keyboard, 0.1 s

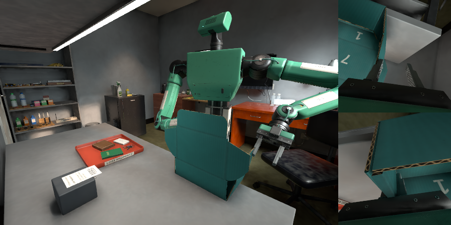R 54 401 645, -36 86 -36, 73 2 -68, 9. L 337 290 502, -61 60 -52, 73 17 -67, 56. Base. Camera 429, 0 23 97, 100 2 0

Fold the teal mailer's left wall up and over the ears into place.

R> x9 L> a11 f2 w6 i6 e1 j2
